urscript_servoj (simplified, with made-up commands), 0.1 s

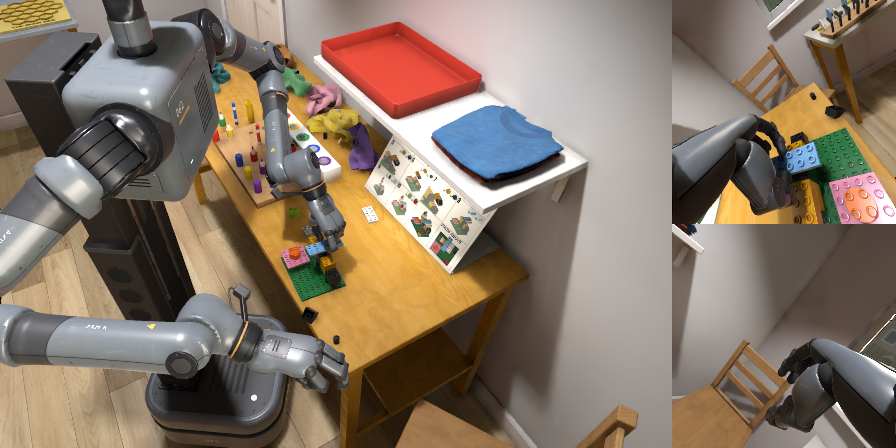R joints -50 53 32 129 -139 25 -153, 419 -412 298, 47 -6 -88, 87 -15 47, 44, tips 17 16 124, 26 77 125, 6 77 125, -13 40 67. L joints 21 56 -78 121 3 -42 50, 372 53 97, 0 -1 -100, -72 70 0, 10, tips 17 -27 108, 26 -64 109, 6 -44 68, -13 -41 60. Torso joints 772. Base. Camera 465 -776 1045, -5 69 -72, 100 8 1
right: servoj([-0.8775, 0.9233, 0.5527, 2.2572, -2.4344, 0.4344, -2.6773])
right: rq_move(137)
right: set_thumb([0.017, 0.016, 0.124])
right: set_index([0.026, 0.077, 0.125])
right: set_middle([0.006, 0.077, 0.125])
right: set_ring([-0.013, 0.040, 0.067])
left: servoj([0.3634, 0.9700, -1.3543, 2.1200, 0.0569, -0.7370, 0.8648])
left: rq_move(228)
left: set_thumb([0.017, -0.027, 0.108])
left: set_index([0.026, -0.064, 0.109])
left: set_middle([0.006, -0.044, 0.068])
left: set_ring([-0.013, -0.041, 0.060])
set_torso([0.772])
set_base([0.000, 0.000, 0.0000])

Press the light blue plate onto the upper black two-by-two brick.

right: rq_move(136)
right: set_index([0.027, 0.077, 0.125])
right: set_ring([-0.013, 0.041, 0.066])
left: servoj([0.3620, 0.9680, -1.3584, 2.1208, 0.0543, -0.7344, 0.8604])
left: rq_move(255)
left: set_thumb([0.018, -0.031, 0.107])
left: set_index([0.025, -0.062, 0.108])
